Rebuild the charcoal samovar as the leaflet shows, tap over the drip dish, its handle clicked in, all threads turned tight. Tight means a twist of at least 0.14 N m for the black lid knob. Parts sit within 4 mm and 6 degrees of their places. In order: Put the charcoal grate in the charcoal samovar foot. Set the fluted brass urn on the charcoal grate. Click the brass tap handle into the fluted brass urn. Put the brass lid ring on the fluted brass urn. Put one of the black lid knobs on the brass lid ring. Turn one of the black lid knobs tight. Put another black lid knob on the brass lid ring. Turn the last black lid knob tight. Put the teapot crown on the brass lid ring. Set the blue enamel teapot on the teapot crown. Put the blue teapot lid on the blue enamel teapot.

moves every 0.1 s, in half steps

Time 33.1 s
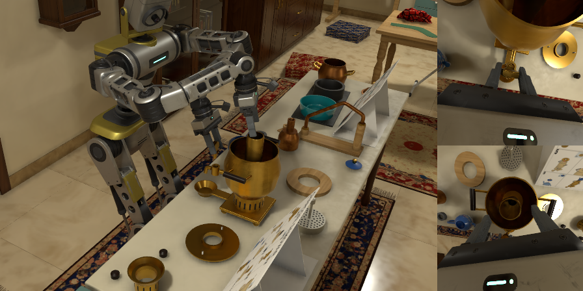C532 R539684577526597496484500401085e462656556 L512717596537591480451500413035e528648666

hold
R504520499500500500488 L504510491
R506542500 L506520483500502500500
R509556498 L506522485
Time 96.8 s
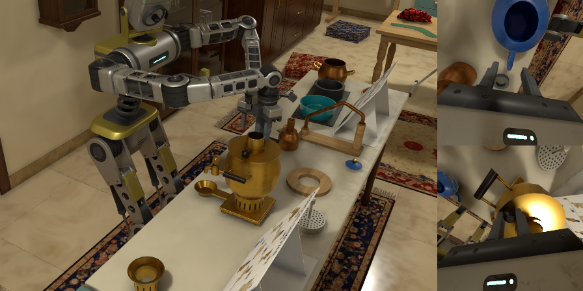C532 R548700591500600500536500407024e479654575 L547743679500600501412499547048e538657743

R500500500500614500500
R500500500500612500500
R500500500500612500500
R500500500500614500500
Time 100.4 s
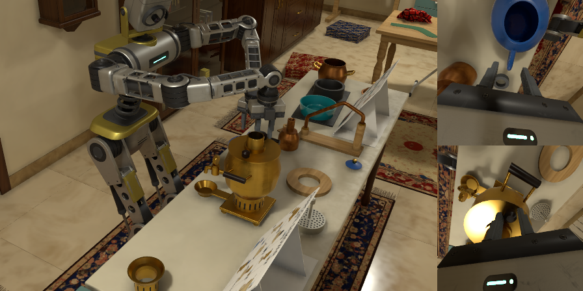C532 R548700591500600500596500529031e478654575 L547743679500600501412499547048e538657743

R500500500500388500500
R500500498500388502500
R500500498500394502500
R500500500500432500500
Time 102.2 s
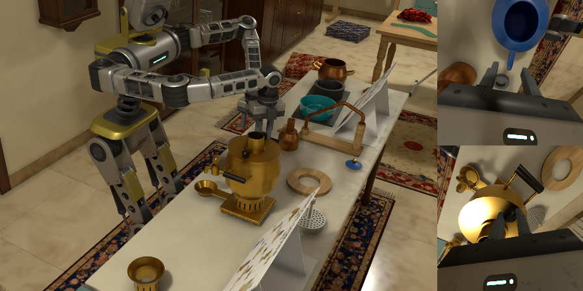C532 R549700591500600500597500526024e479654575 L547743679500600501412499547048e538657743

R500500500500612500500
R500500500500612500500
R500500500500614500500
R500500500500614500500
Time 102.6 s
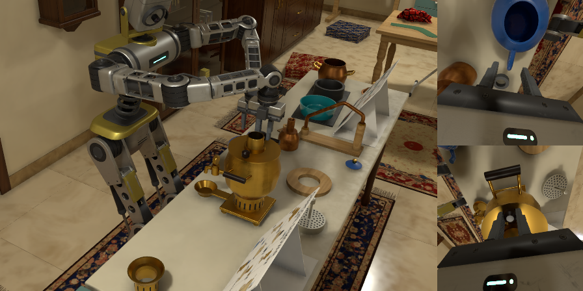C532 R548700591500600500584500446024e479654575 L547743679500600501412499547048e538657743

R500500500500614500500
R500500500500614500500
R500500500500612500500
R500500500500612500500
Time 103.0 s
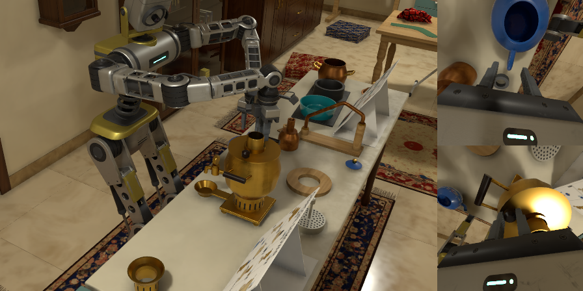C532 R548700591500600500516500401024e479654575 L547743679500600501412499547048e538657743

R500498500500614500500
R500498500500614500500
R500498500500614500500
R500498500500612500500
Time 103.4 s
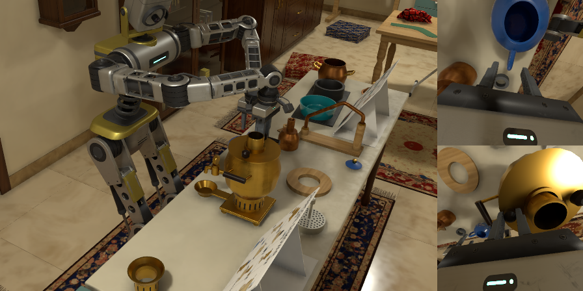C532 R549700591500600500446500416024e479653575 L547743679500600501412499547048e538657743

R500498500500612500500
R500498500500614500500
R500498500500614500500
R500498500500614500500
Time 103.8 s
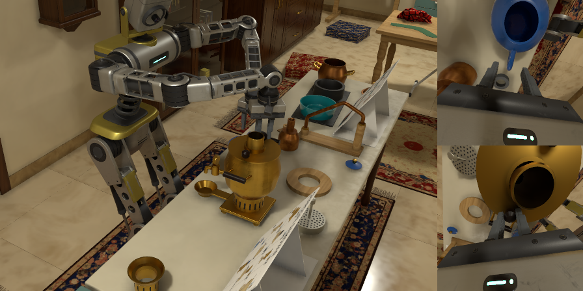C532 R549700591500600500400500494024e479653575 L547743679500600501412499547048e538657743

R500498500500614500500
R500498500498606500510
R500498500498566500507
R500500500500524500500
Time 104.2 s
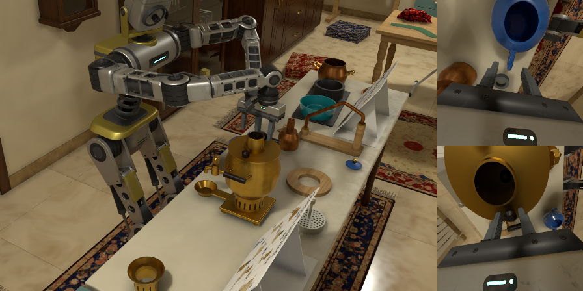C532 R549700591500600500420500560031e479653575 L547743679500600501412499547048e538657743

hold
R500502500500492500500
R500500500500452500500
R500500500500412500500
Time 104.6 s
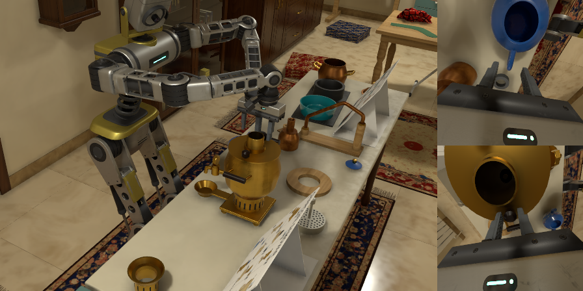C532 R549700591500600500413500549031e479653575 L547743679500600501412499547048e538657743

R500500500500392500500
R498500500500388500500
R498500500500386500500
R500500500500386500500
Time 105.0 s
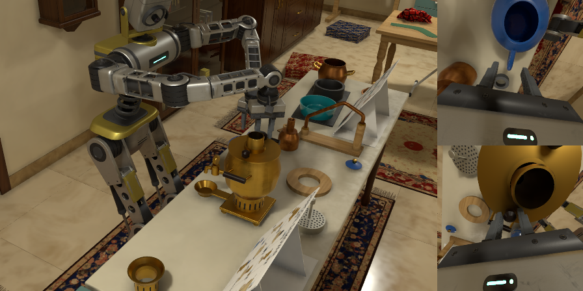C532 R548700590500600500404500470031e478653575 L547743679500600501412499547048e538657743

R500500500500386500500
R500500500500388500500
R500500500498388500500
R500500500498386500500
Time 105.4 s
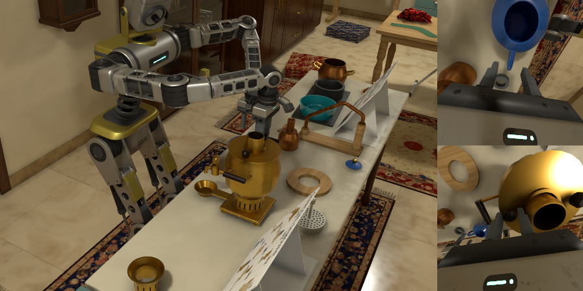C532 R548700590500600500458500409031e478653575 L547743679500600501412499547048e538657743

R500500500500386500500
R500500500500388500500
R500500500500388500500
R500500500500386500500
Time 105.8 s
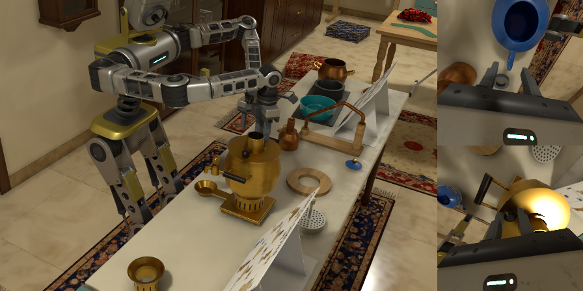C532 R548700591500600500539500408031e478654575 L547743679500600501412499547048e538657743

R500500500500386502500
R500500500500388502500
R502500500500388500500
R502500500500386500500
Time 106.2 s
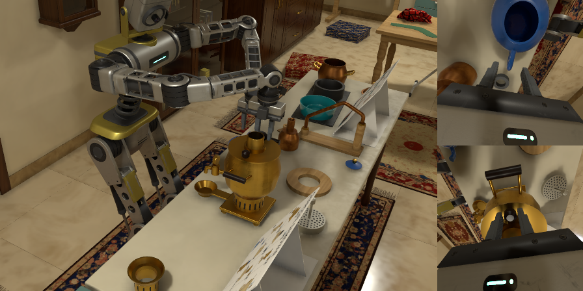C532 R549700591500600500594500467031e479654575 L547743679500600501412499547048e538657743

R500500500500386500500
R500500500500386500500
R500500500500388500500
R500500500500388500500
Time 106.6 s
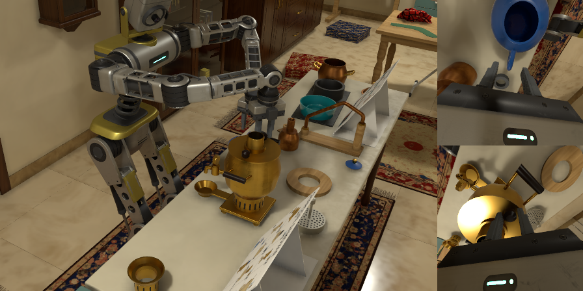C532 R549700591500600500588500548031e479654575 L547743679500600501412499547048e538657743

R500500500500386500500
R500500500500394500500
R500500500500434500500
R500500500500476500500
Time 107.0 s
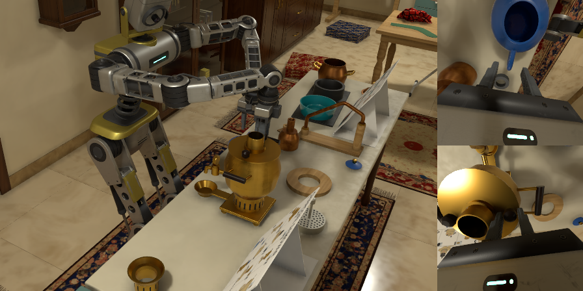C532 R549700591500600500536500593031e479654575 L547743679500600501412499547048e538657743

hold
R500500500500500500469
hold
hold
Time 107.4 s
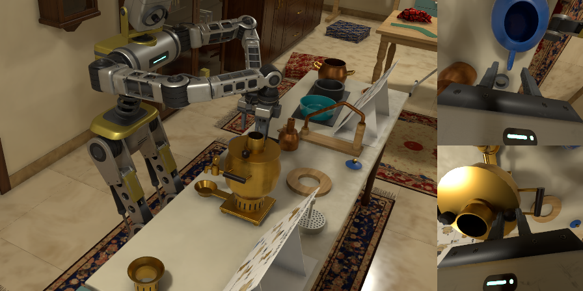C532 R549700591500600500534500594025e479654575 L547743679500600501412499547048e538657743

hold
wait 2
R500500500500546500500
R500500500500590500500
R500500500500608500500
